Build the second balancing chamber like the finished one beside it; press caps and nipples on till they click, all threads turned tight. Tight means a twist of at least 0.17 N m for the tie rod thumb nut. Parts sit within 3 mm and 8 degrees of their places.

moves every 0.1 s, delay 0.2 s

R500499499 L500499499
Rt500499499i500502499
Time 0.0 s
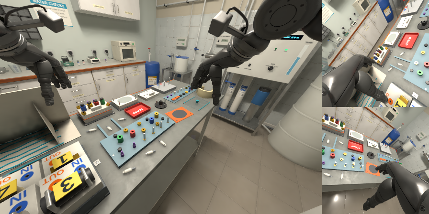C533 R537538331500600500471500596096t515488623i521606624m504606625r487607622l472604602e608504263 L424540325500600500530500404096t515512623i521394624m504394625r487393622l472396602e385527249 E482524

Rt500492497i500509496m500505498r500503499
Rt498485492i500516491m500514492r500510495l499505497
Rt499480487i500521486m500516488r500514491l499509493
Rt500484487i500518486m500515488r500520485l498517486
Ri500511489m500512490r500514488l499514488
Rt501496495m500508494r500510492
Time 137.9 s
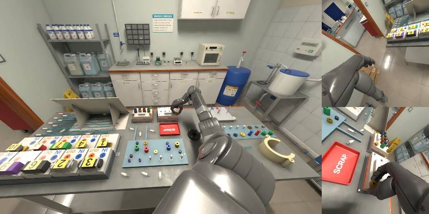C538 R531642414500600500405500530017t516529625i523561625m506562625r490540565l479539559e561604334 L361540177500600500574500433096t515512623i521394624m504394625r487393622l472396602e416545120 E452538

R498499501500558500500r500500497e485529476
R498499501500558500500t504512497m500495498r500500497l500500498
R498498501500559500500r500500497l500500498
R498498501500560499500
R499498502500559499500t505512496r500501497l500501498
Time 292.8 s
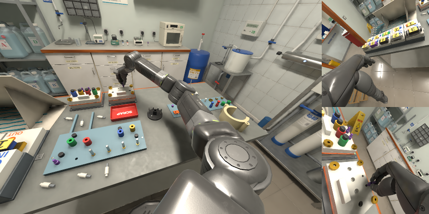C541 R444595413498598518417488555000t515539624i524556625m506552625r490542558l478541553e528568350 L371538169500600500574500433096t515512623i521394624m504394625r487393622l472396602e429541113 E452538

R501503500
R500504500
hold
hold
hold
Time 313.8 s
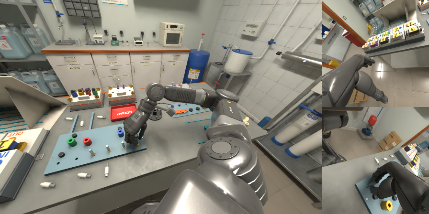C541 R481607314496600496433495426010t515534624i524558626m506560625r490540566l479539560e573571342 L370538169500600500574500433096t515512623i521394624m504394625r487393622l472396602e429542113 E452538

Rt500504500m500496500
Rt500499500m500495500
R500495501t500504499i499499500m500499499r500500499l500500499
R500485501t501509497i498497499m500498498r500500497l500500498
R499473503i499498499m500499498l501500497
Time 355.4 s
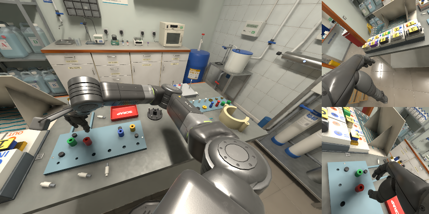C541 R428594315497600502412496547037t515521624i523572625m506573625r490540566l478539560e514571347 L371538169500600500574500433096t515512623i521394624m504394625r487393622l472396602e429541114 E452538

R501515499
hold
hold
hold
hold
hold
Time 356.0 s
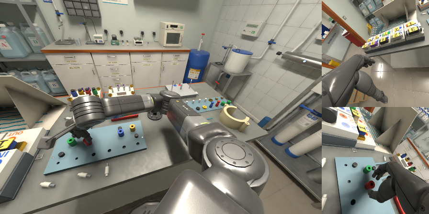C541 R429604312497600502411497546037t515521624i523572625m506573625r490540566l478539560e514578345 L371538169500600500574500433096t515512623i521394624m504394625r487393622l472396602e429541114 E452538

R500500502
hold
hold
R501499501
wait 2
R500505501
R501510502t500503500i500497500m500497500e503502500
R501513502t500509500i500491500m500492500
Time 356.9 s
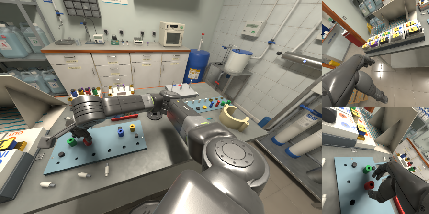C541 R428604313497600502411496546037t515521624i523572625m506573625r490540566l478539560e514578345 L371538169500600500574500433096t515512623i521394624m504394625r487393622l472396602e429541114 E452538

R501510501t500512500i500488500m500488500
Rt500502500i500499500m500499500
Rt501506499i500497499m500497499r500500498l501501498
Rt501508497i500497498r500500497
Rt501509498i500495499m500495499l501500497
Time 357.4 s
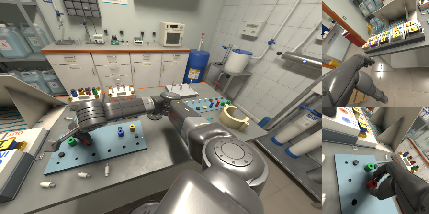C541 R428608313497600502411496546022t515528624i524565626m506565625r490540566l478539560e515579345 L371538169500600500574500433096t515512623i521394624m504394625r487393622l472396602e429541114 E452538

R500500501r500500497l501500497
Rt500506499r500500497
Rl500500498
Rt500507498i499497499r500500497l500500498
hold
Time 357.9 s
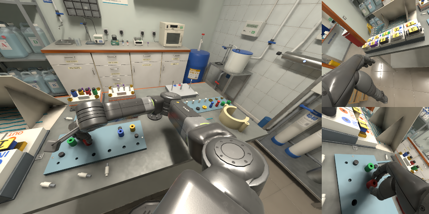C541 R428608313497600502411496546019t515530624i524563625m506564625r490540561l479539556e515579345 L371538169500600500574500433096t515512623i521394624m504394625r487393622l472396602e429541114 E452538

R501501501r500501497l500501498
hold
hold
Rr500501498l500501498
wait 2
R500486501r499502499l500501499
R501470502
R501456506
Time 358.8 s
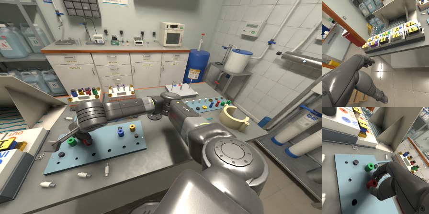C541 R429608313497600502411497546019t515530624i524563625m506564625r490542556l478541551e516580345 L371538169500600500574500433096t515512623i521394624m504394625r487393622l472396602e429541114 E452538

R503451512
R505453524e506473507
R507462536e516477508
R509474546
R510485551
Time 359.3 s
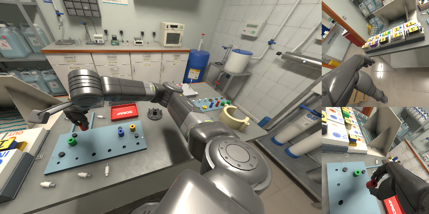C541 R430587320497600502411496546019t515530624i524563625m506564625r489543555l478542551e515569348 L371538169500600500574500433096t515512623i521394624m504394625r487393622l472396602e429541114 E452538

R511494553
R511498553
R511500554
R511500554
R511500554
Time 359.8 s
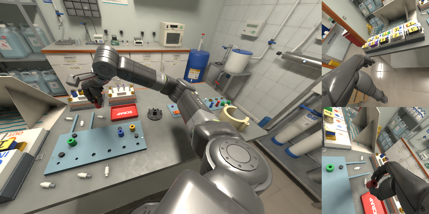C541 R435581346497600501411497546019t515530624i524563625m506564625r489543555l478542551e527566350 L371538169500600500574500433096t515512623i521394624m504394625r487393622l472396602e429542113 E452538

R511499554
R511500554
R511499554e504494501
R511499554
R511499553
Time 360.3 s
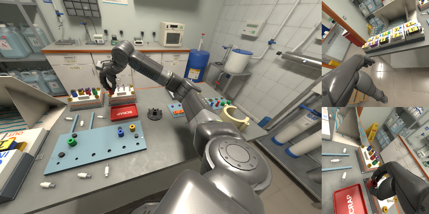C541 R440581375497600501411497546019t515530624i524563625m506564625r489543555l478542551e534566351 L371538169500600500574500433096t515512623i521394624m504394625r487393622l472396602e429542113 E452538

R510501551
R509503548
R507511534
R504517518
R501513506
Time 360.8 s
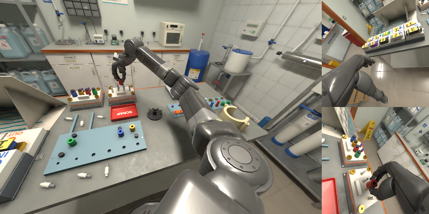C541 R446582401497600501411497546019t515530624i524563625m506564625r489543555l478542551e530563351 L371538169500600500574500433096t515512623i521394624m504394625r487393622l472396602e429542113 E452538

hold
Rm500496498
R501499500
hold
R501501500t501511497i499495499m500494497r500500501l501500501
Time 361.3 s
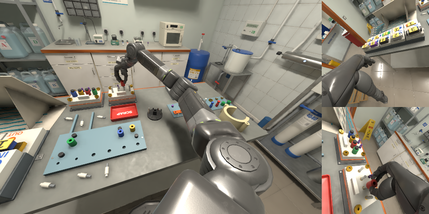C541 R446587404497600502411497546019t515530624i524563625m506564625r489543555l478542551e529564350 L371538169500600500574500433096t515512623i521394624m504394625r487393622l472396602e429541113 E452538

R501503501t502515496i499493498m500492497
R501505501
R501505501t501516495i499493498
R501504500m500492497r500500499
Rl500500499
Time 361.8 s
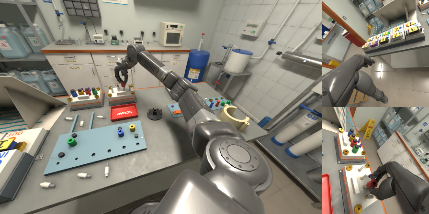C541 R446588404497600502412496546018t516531624i524563625m506564625r490543557l478542551e530565350 L371538169500600500574500433096t515512623i521394624m504394625r487393622l472396602e429542113 E452538

hold
hold
R501498500
R501493500
R500493500
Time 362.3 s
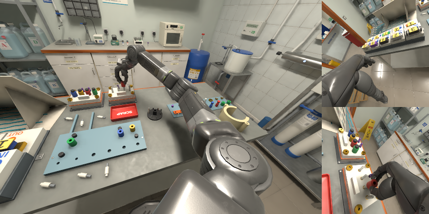C541 R446588404497600502412496546017t515531624i524563625m507564625r490543556l478542551e530565351 L371538169500600500574500433096t515512623i521394624m504394625r487393622l472396602e429542113 E452538

R500495500
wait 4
R501499500
R501498500
hold
hold
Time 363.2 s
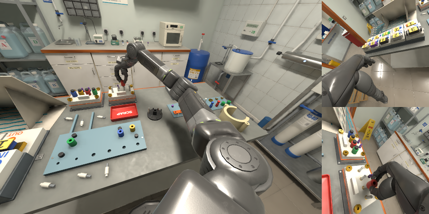C541 R446587404497600502411496546017t515531624i524563625m507564625r490543556l478542551e529564350 L371538169500600500574500433096t515512623i521394624m504394625r487393622l472396602e429542113 E452538

hold
R500503500
R500506499
R500507499
R501505500
R501503501
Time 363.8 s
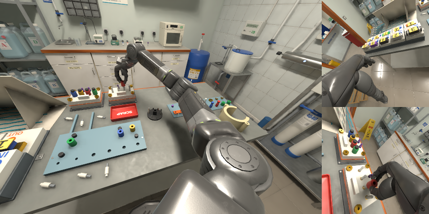C541 R446588404497600502411497546017t515531624i524563625m507564625r490543556l478542551e530565350 L371538169500600500574500433096t515512623i521394624m504394625r487393622l472396602e429542113 E452538

hold
hold
hold
R501508499
R501517499
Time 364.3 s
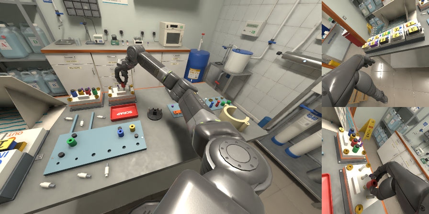C541 R446589404497600502412496546017t515531624i524563625m507564625r490543556l478542551e530566350 L371538169500600500574500433096t515512623i521394624m504394625r487393622l472396602e429542113 E452538

R501520500
R501517501t501511497i499495498m499493497
R501510500t500504499i500498499m500498499
Rt500499500i500501500m500501500
Rt500499500i500501500
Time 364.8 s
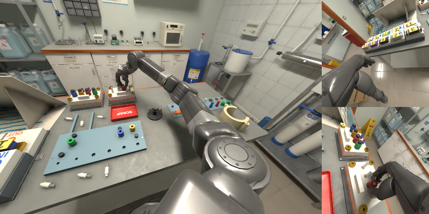C541 R446597403497600502411497546018t515531624i524563625m507564625r490543556l478542551e531569350 L371538169500600500574500433096t515512623i521394624m504394625r487393622l472396602e429541113 E452538

Rt500498500i500502500m500502500
Rt500498500i500503500m500502500
Rt500497500i500503500m500503500
Ri500503500r500499502l500499501
Rt500498500r500498504l500499503
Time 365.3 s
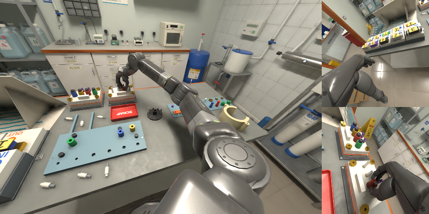C541 R446598403497600502411496546023t515528624i524566625m507567625r490543556l478542551e532570350 L371538169500600500574500433096t515512623i521394624m504394625r487393622l472396602e429542113 E452538

Rt500498500m500501500r500499503l501498506
Rr500499506l501499504
hold
Ri500501500r500500504l500500502
Rr500500502
